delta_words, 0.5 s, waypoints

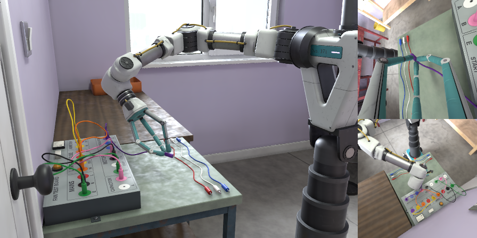R -51 390 928, 56 73 -39, -68 68 29, 10, tips 0 -20 200, 8 0 196, -6 0 196. Base. Camera 474, 0 29 96, 100 1 0

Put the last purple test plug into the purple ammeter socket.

R left 61 up 167 away 84 tipnear 4 ccw 20 tipleft 30 open 3t500500500i484499494m516499494 B500500500
